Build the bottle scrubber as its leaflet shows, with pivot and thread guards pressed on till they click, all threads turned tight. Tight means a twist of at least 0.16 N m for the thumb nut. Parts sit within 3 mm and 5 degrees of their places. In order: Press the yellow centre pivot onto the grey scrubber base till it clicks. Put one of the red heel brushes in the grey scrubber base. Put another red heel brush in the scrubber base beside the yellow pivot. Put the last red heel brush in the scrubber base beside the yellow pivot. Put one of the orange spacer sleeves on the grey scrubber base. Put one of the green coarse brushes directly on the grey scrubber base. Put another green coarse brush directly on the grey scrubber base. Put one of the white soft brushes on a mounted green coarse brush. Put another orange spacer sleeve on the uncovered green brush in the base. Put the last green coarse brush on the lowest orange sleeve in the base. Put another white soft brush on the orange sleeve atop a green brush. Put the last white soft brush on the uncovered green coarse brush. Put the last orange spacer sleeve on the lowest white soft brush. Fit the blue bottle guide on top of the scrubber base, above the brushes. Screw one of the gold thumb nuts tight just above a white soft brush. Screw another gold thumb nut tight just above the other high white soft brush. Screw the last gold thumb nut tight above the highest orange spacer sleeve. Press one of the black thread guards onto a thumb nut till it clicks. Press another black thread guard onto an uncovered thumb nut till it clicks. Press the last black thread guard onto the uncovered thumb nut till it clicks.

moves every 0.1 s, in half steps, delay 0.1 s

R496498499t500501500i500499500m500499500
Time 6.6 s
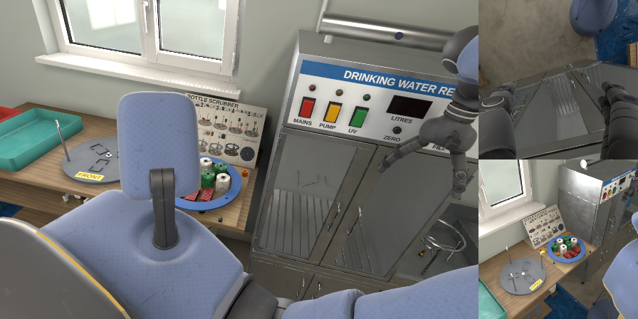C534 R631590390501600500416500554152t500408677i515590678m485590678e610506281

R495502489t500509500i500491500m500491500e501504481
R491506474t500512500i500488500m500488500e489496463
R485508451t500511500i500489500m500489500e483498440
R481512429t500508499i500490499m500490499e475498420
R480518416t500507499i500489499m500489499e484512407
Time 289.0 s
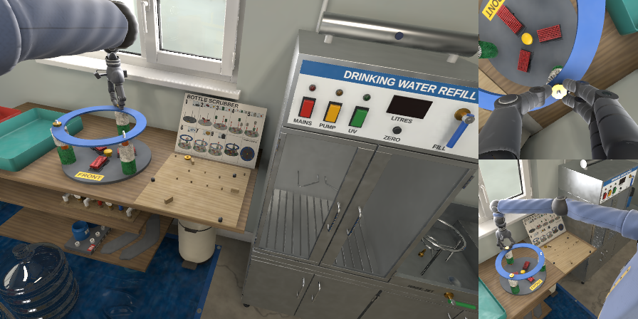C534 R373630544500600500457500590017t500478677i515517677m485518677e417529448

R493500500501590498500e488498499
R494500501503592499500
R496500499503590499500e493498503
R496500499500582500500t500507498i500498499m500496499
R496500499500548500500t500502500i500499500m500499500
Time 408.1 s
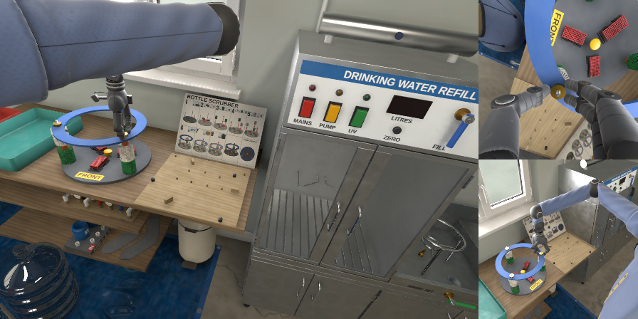C534 R399631481500600500466500594025t500474677i515521677m485522676e486521425

R498500499502406501500
R498500499500406500500i500502500e497480501
R498500499499408502500i500502501m500501501
R498498499499406502500
R500498500500406500500m500501500e495476504
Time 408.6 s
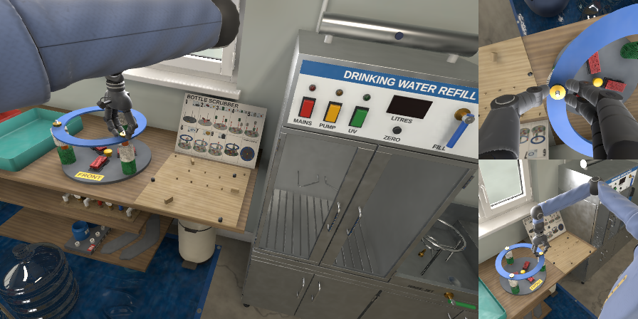C534 R399630481499600500405499531028t500473677i515524678m485524678e485516425

R498502499500406500500
R496500499500406500500i500501500
R498504496500406500500e494482501
R498498499502406501500
R498498499500406500500
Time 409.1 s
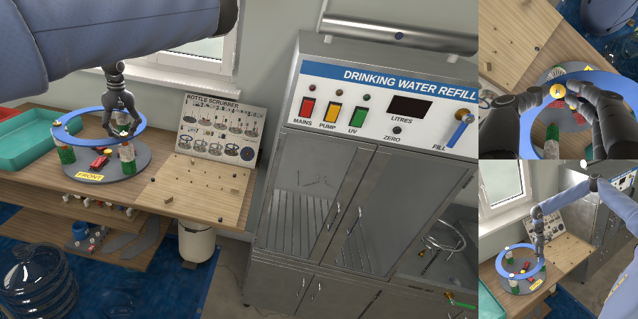C534 R399631481500600500417500444028t500474677i515525678m485524678e484510426

R498498499500406500500m500501500e491476503
R497502498500406500500
R497500498500406500500
R497500498499406502500e492476502
R498500499499406502500
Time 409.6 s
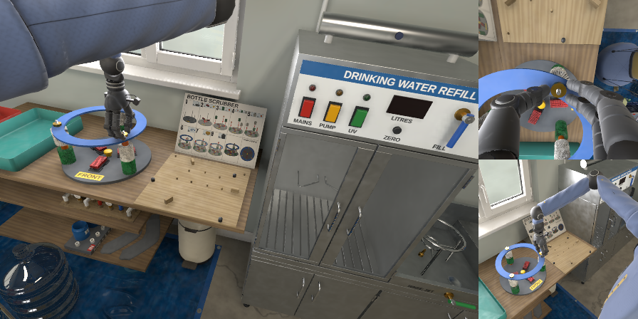C534 R399631481500600500493500400029t500474677i515525678m485525678e481504426

R497498498500406500500
R497498498502406501500e492476502
R498500496502406501500
R499500497500406500500
R499500497500406500500e486474503
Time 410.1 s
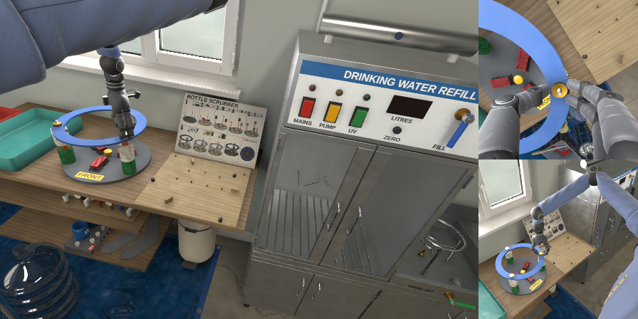C534 R399631481500600500575500434029t500474677i515525678m485525678e478497427

R497500498499408502500
R498500496499408502500
R499500497500406500500t500505500i500495500m500496500e487472501
R499500497500406500500
R497498498500406500500t500505500i500495500
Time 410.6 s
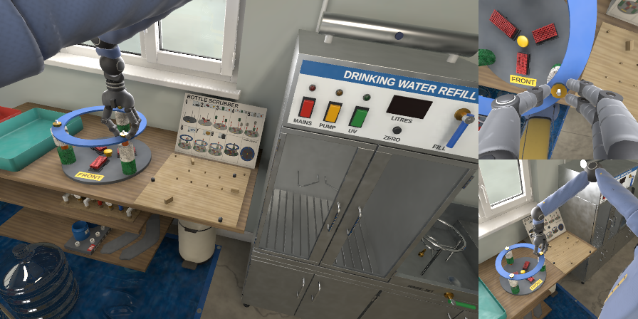C534 R398631481500600500598500518023t500476677i515522678m485523678e474490428

R499500497499404502500t500499500i500495500m500496501e483470500
R499500497499414502500i500499500m500496501
R499500497502452501500m500495500
R499500497500486500500t500503499i500498499m500499499
Rt500506498i500496498m500498498
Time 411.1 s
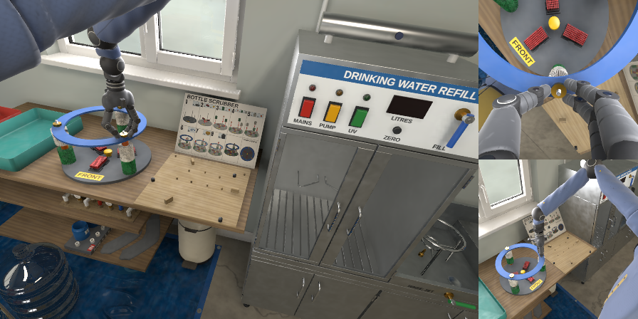C534 R399631481500600500572500570021t500475677i515520678m485518678e471485428

Rt500508497i500494498m500497498
R497500498502514501500t500508498m500496499
R496498499503552499500t500507498
R496498499501584498500
R498500499498594499500m500495498e514528500
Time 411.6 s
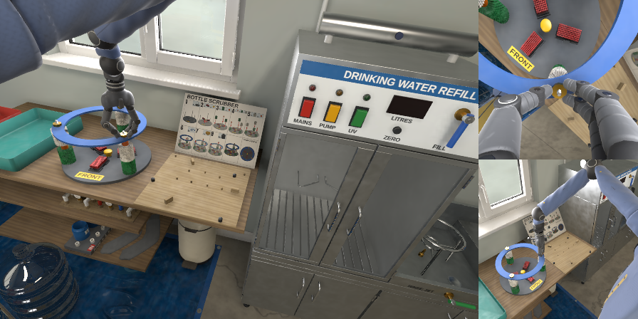C534 R398631481500600500592500540018t500478676i515518678m485519678e474488427

R498500499500594500500t500507497i500494498m500493497
R497500498501594498500t500508497
R498500499501594498500e512526501
R498500499501594498500i500493498m500494498
R497500498500594500500
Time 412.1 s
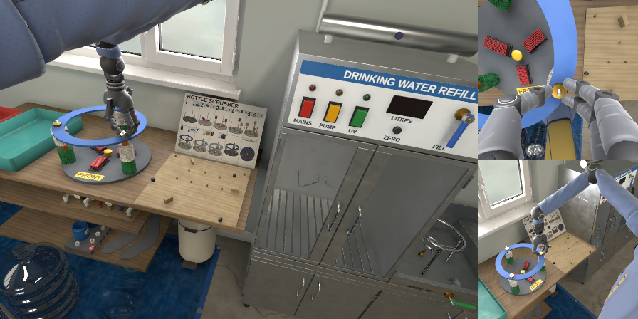C534 R399631481500600500588500452017t500478676i515518678m485518677e478496427

R497500498500594500500e511524498
R497500498501594498500
R497500498501594498500
R497500498500594500500e509524497
R498500496500594500500
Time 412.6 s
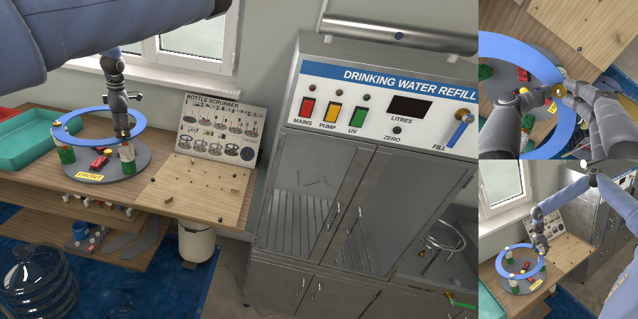C534 R399631481500600500516500401017t500478676i515518678m485518677e481502426

R497498498500594500500
R497500498500594500500e504520501
R495500497499594497500
R495498497501594498500
R495498497500594500500
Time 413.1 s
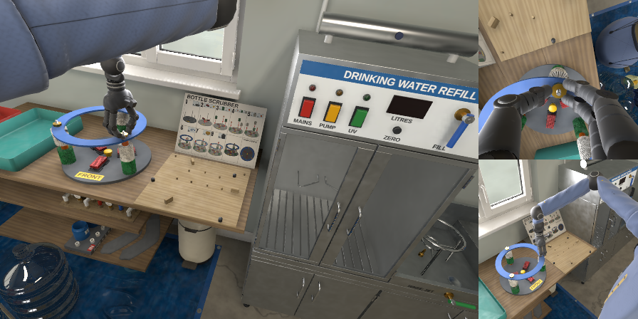C534 R399631481500600500432500427017t500478676i515517678m485517677e483509426

R497500498500594500500e506520499
R497500498500594500500
R495498497501594498500
R495498497501594498500e503516499
R495500497500594500500
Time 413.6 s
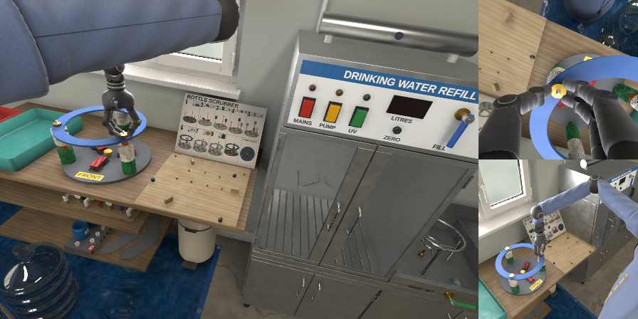C534 R399631481500600500400500509017t500477676i515517678m485517677e485514425

R495498497500594500500t500510497i500495498m500496499
R495498497500594500500e503516499
R495500497500594500500
R494500498501594498500
R495500497501594498500e501518498
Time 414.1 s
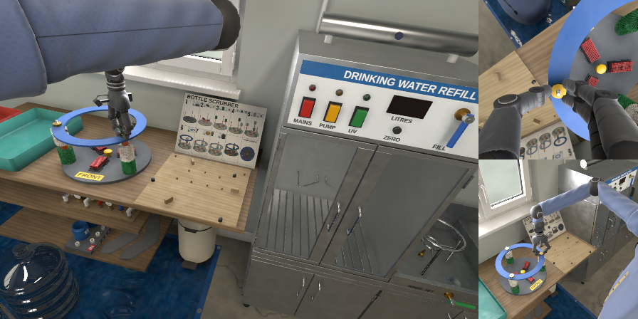C534 R399631481500600500446500584017t500477677i515517677m485517678e486520425

R494500498500594500500
R494500498500594500500
R494500498500572500500t500505498i500498499m500497499e503512499
R494500498500534500500t500499500i500500501m500499500
Rt500498500i500502500m500501500
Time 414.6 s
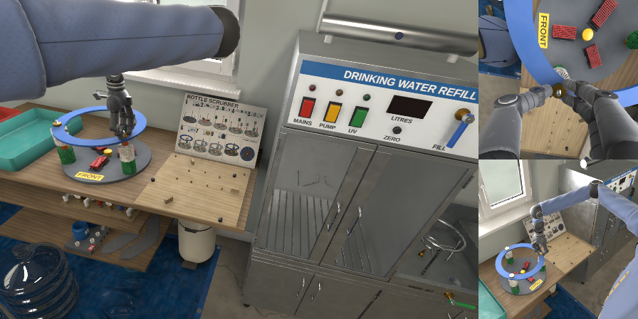C534 R399631481500600500513500599018t500477677i515517678m485518678e486523425

Rt500497500i500503500m500503500
R497502498t500496500i500504500m500504500
Ri500504500
Rt500499500
Ri500503500m500502500
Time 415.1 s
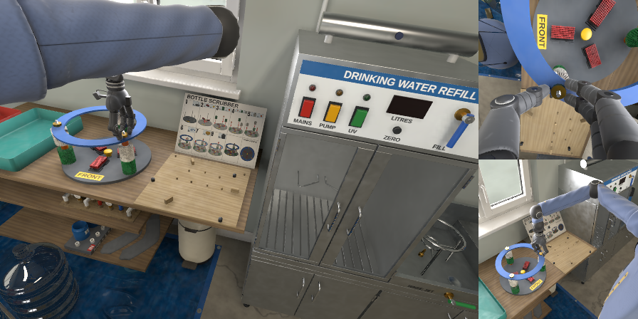C534 R399631481500600499512501599027t500473677i515522678m485523678e486523425

R499500497502478501500i500503500
R499500497502440501500m500502500
R499500497500416500500e496484502
R497500498500408500500
R497500498500408500500
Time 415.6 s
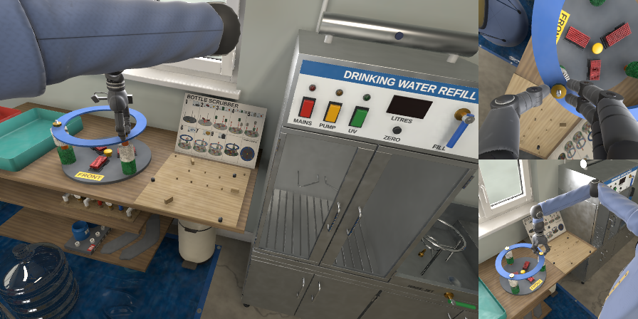C534 R399630481500600500457500590029t500473677i515525678m485525678e486520425

R499502497500408500500e497484501
R500498500502406501500
R499500497500406500500
R498498499500408500500e493476503
R498502499500408500500
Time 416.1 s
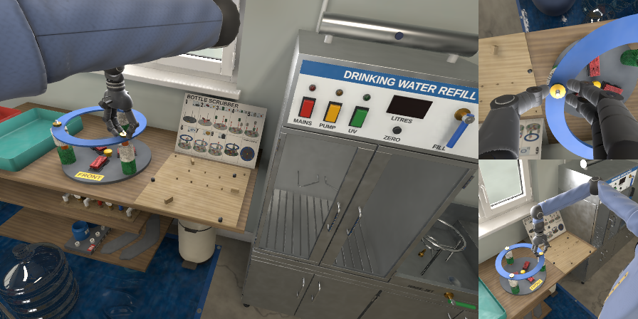C534 R399631481500600500403500523029t500473677i515525678m485525678e485515425

R498498499500408500500
R497496501500408500500e493478503
R498502499500408500500
R498500499500408500500
R497500498500408500500e493478503
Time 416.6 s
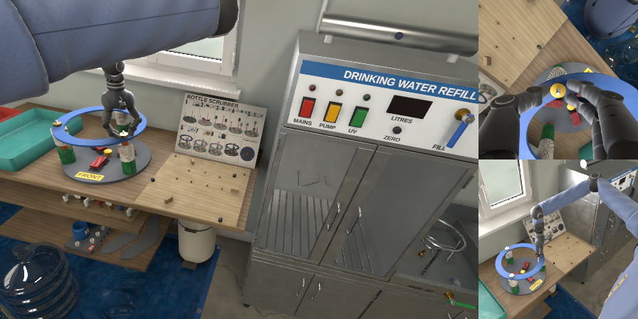C534 R399631481500600500422500438029t500473677i515525678m485525678e484510426

R497500498500408500500
R497500498500408500500
R499500497499408502500e492478502
R498500499499406502500
R498498499500404500500
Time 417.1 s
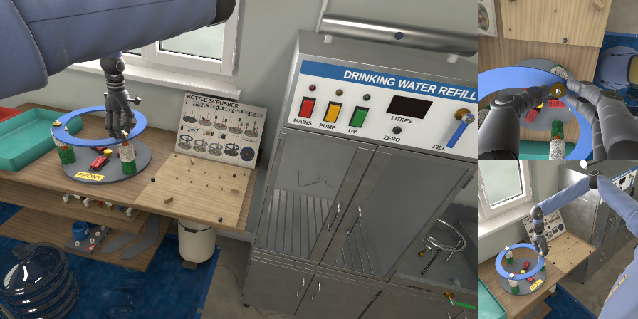C534 R399631481500600500500500400029t500473677i515525678m485525678e481504426

R497500498500404500500e489476502
R497500498502402501500
R497500498502402501500e490474500
R498500496500404500500
R498500496500404500500
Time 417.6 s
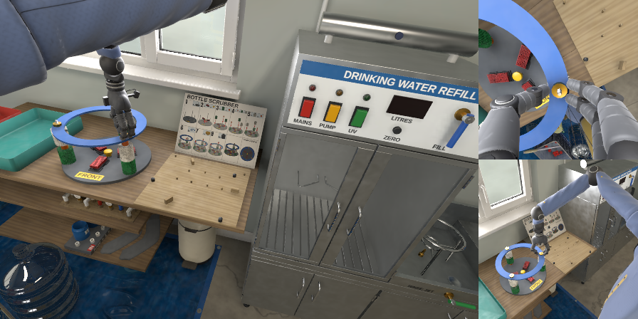C534 R398631481500600500581500441029t500473677i515525678m485525678e478497427

R499500497499404502500e486474503
R498500499499426502500
R497506498500466500500
R499508497
R499504497500500500500
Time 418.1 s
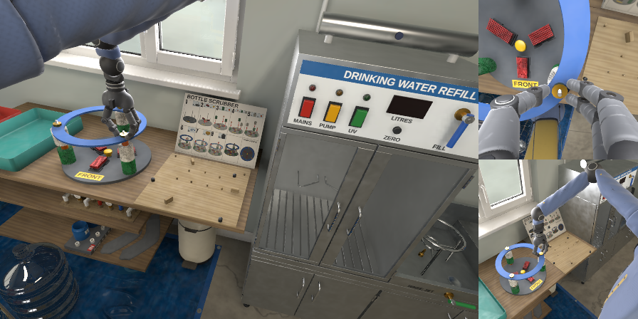C534 R398631481500600500599500489029t500473677i515525678m485525678e476493427

R499504497
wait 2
R499502497i500501501
R499498497
Rt500505500i500496500m500494500
R498498499i500495500
Rt500505500i500494500
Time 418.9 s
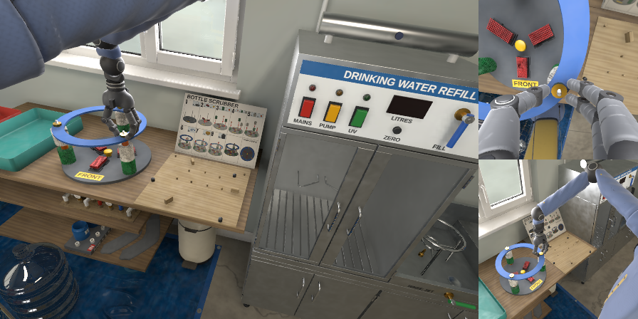C534 R398631481500600500599500489025t500475677i515523678m485523678e476493427

Rt500501500i500495500m500494500
Ri500494500m500498500
Rt500504499i500498499m500497499
Rt500509497i500495498m500495498
Rt500514495i500492496m500491496
R497500498501522498500i500491496m500491496
R498500499501562498500t500513495i500490496m500490496
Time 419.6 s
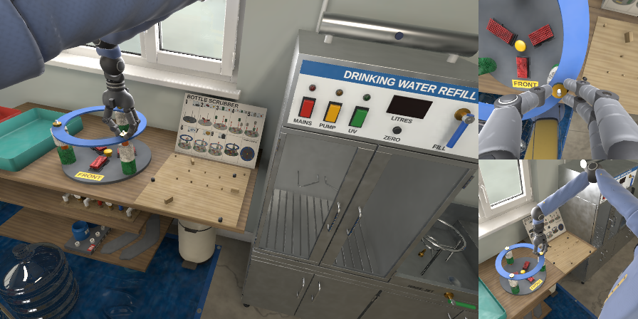C534 R398631481500600500599500487017t500479676i515518678m485518678e476493427

R498500499500588500500e514524497
R498498499500596500500i500491497
R497498498501598498500
R498500496501598498500e510524500
R498498496501596498500
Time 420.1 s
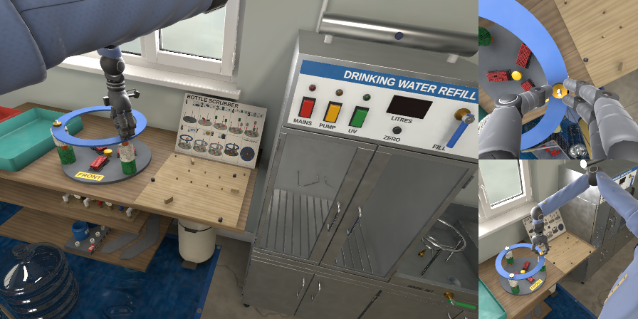C534 R399631481500600500555500416017t500479676i515518678m485518678e480500427

R497498498500596500500
R498498496500596500500e509524497
R498500496500596500500
R495498497501596498500
R496498495499594497500e504518501
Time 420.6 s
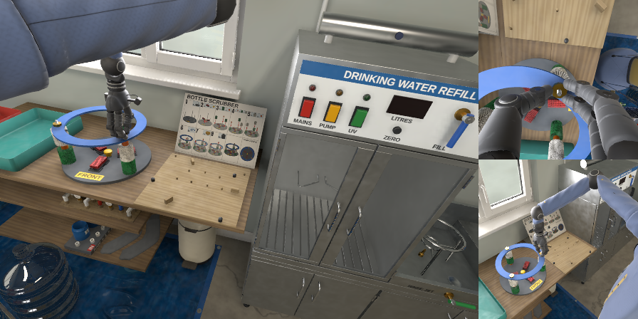C534 R399631481500600500465500406017t500479676i515518678m485518678e483508426

R495498497500592500500
R495498497500592500500
R495498497500586500500e500506500
R495498497500568500500e491478503
R495498497500554500500
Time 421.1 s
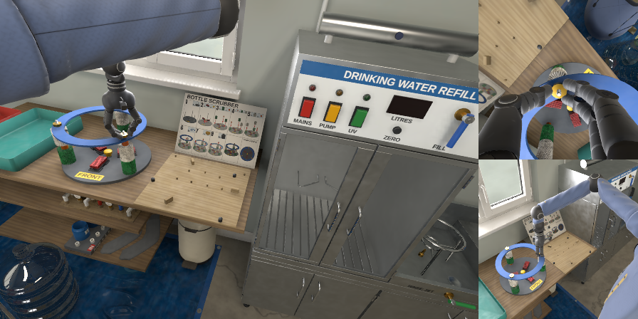C534 R399631481500600500407500464017t500478676i515518678m485517678e483509426

R495498497500550500500e499500502
R495498497500548500500e496494502
R495498497500548500500e491478503
R495498497500548500500
R495498497500548500500e497500501
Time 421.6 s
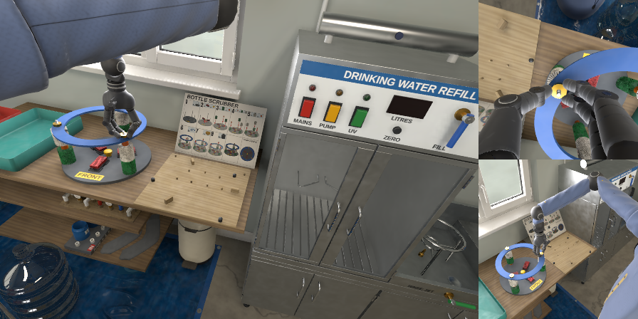C534 R399631481500600500401500512017t500478676i515518678m485517678e483507426

R495498497500548500500
R495498497500548500500
R495498497500550500500
R494498498500550500500e499504502
R494498498500548500500e491480503
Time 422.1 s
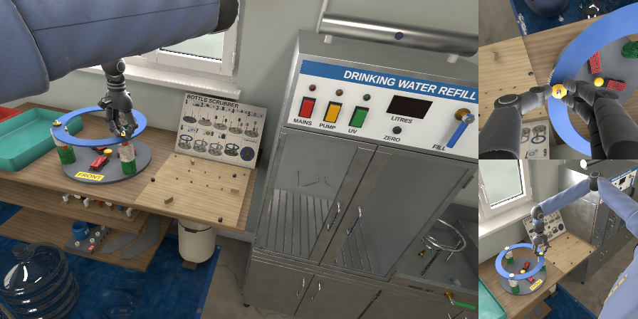C534 R399631481500600500417500556017t500478676i515517678m485517678e483509426

R494498498501548498500e491476503
R495498497501550498500
R494498498500550500500
R496498499500544500500e504508498
R496498499500530500500
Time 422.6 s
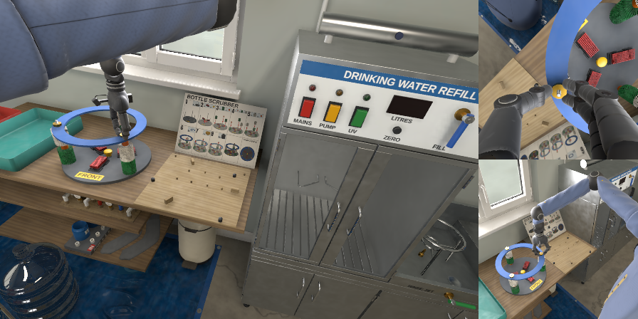C534 R399631481500600500451500587017t500478677i515517678m485518678e483508426

R497500498500490500500
hold
hold
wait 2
Rt500509497i500496499m500494499
Rt500502500i500499500m500499500
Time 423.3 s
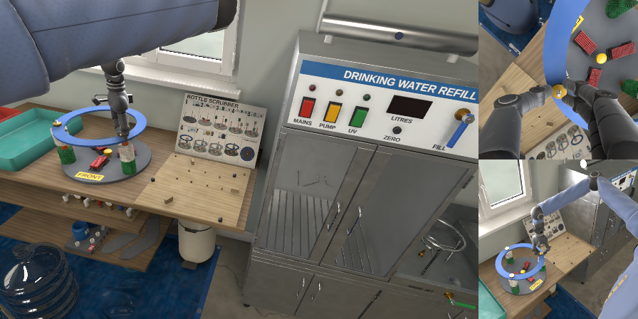C534 R399631481500600500451500587018t500477677i515517678m485518678e483508426

Rt500499500i500501500m500501500
Rt500498500i500502500m500502500
Rt500497499i500504499m500504499
Rt500495500i500508500m500507500
Rt500493500i500509500m500509500
R499500497t500496500
hold
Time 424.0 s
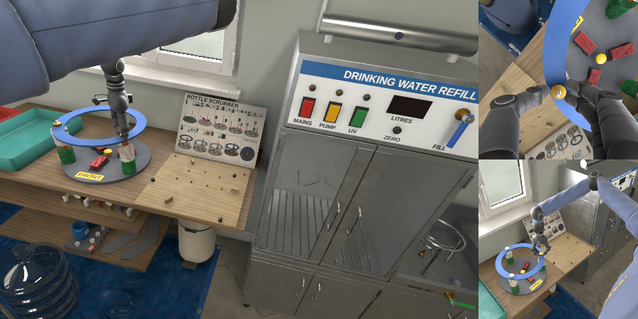C534 R399631481500600500451500587033t500470677i515526678m485526678e483508426

Rm500501500
R498494499i500501500
R498474499
R497448498t500505500i500496500m500495500e499456494
R497420498500496500500e498436489
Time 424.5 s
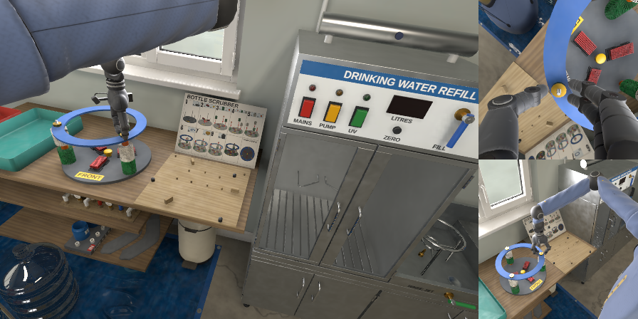C534 R399627481500600500451500587036t500470677i515528678m485529678e483503425

R506418494500488500500t500505500i500496500m500495500e505436482
R537460484500480500500t500505500i500496500m500495500e521444473
R562508477498474499500t500501500i500501500m500499500e537470467
R571546473498476499500t500504499i500497499m500497499e546510468
R571568473500478500500t500501500i500501500m500499500e555548469
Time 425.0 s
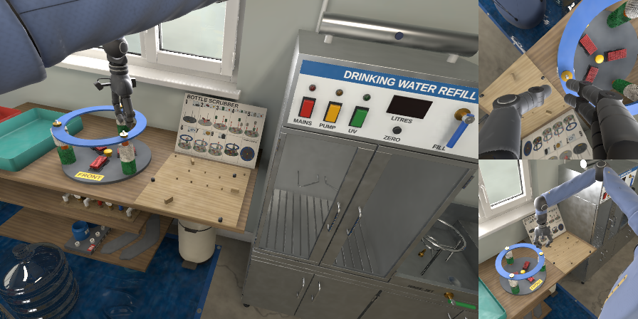C534 R409617477500600500437500578024t500476677i515524678m485522678e490494417

R565576476500480500500t500505498i500497499m500497499
R555584477500480500500t500508497i500494498m500494498
R542590480500478500500t500510497i500492498m500492498
R536594483500480500500t500497502i500502501m500502501e514546493
R525598488502480501500i500502502m500504502e504544501
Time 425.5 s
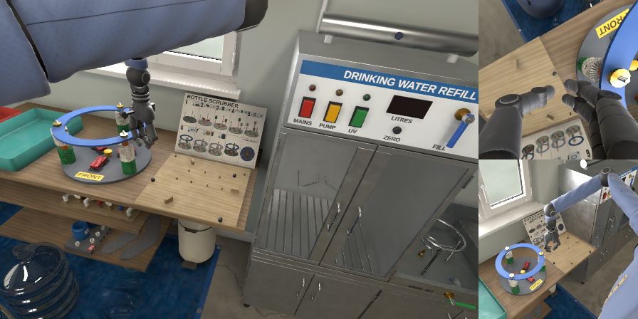C534 R425641472500600499423501563008t500486674i515517676m485516676e499508413

R516598491502480501500e500548507
R508598496503482499500e491550513
R499590497503484499500e489552512
R498564496502488501500e502556501
R498532499502492501500
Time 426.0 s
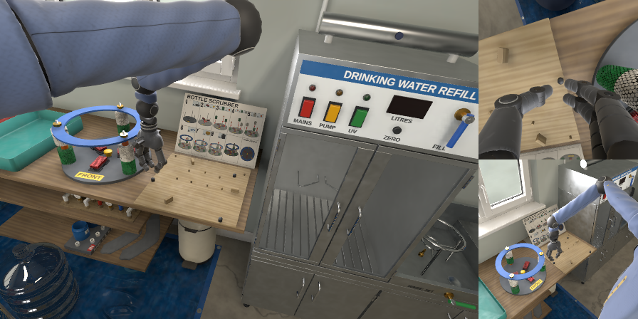C534 R428667471500600499413501549019t500478677i515520678m485520678e498522415

R499516497
hold
hold
Re506512494
hold
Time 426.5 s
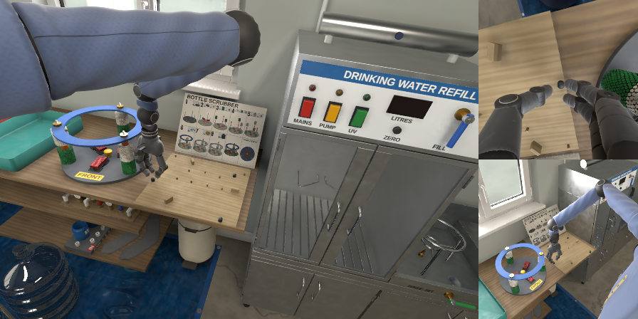C534 R428670471500600500412500547019t500478677i515520678m485520678e498524415

hold
R497500498
R497506498
R497510498
R497512498
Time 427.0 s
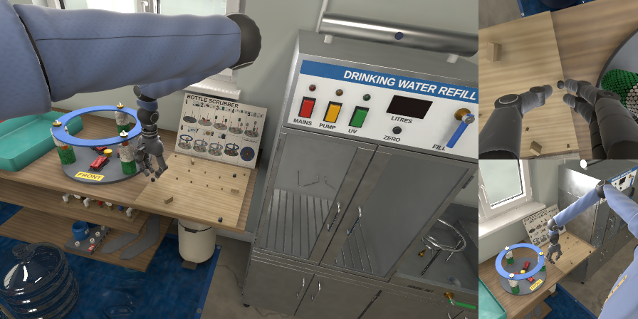C534 R428670471500600500412500547019t500478677i515520678m485520678e498526415

R497510498
R497510498
R497510501
R497512501
R498512499
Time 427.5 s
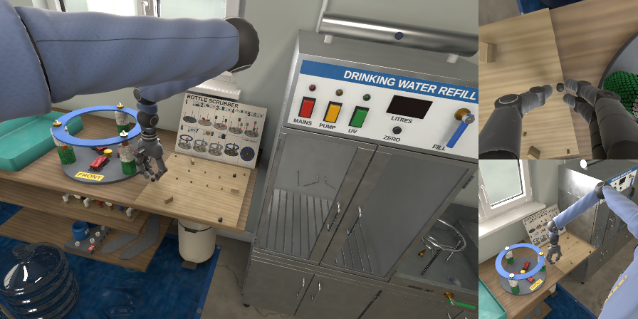C534 R428674471500600500412500547019t500478677i515520678m485520678e497528416

R498510499
R498510499
R498512496
R498512496
R498510499
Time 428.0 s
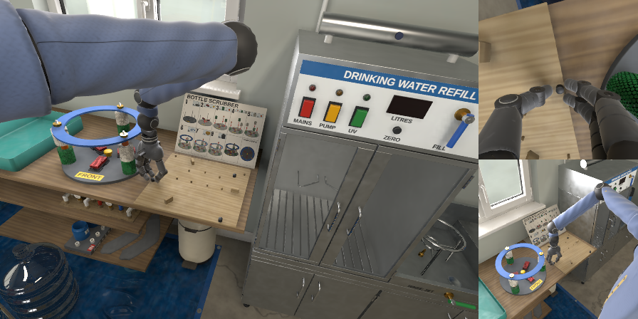C534 R428677471500600500412500547019t500478677i515520678m485520678e497530416

R498500499
hold
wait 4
Rt500503500i500498500m500498500
Rt500505500i500495500m500495500
Rt500505500
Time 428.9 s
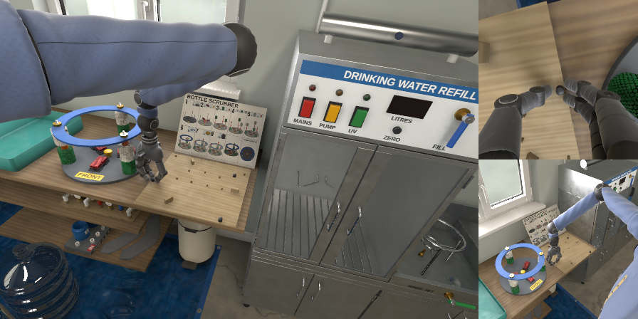C534 R428677471500600500412500547018t500479677i515520678m485520678e497530416

R498498499t500505500i500495500m500495500
Rt500505500i500495500m500495500
Rt500505500i500495500m500495500
Rt500505500i500495500m500495500
Rt500500499i500495500m500500499
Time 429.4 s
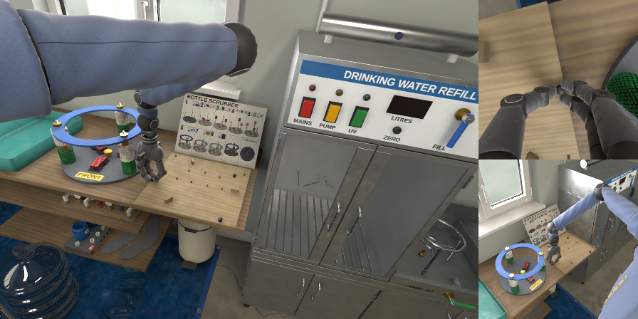C534 R428677471500600500412500547005t500486677i515513678m485513678e497529416

Ri500494499m500500499
Rt500504498i500497499m500497499
Rt500509498i500496498m500494499
Rt500509498
hold
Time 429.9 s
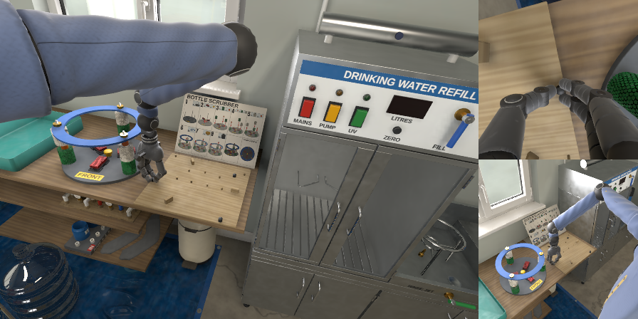C534 R428677471500600500412500547002t500487677i515511678m485512678e497529416

Rm500495498
hold
hold
R499478497
R498452499t500507497m500494498
R498422499i500495498
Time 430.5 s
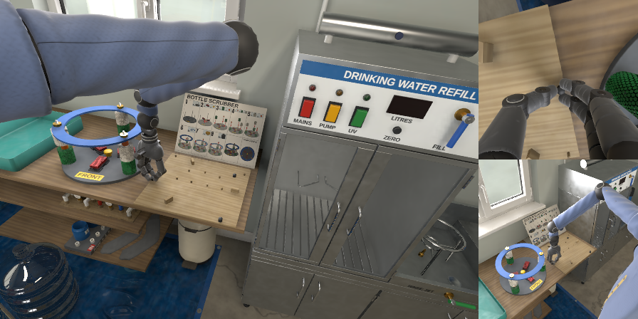C534 R428671471500600500412500547002t500487677i515511678m485512678e499527415

R498402499t500508497e513444487
R498394499e512436486
R497394498t500509496i500494497m500493497e512440486
R499396497e511448483
R496390502e507442486
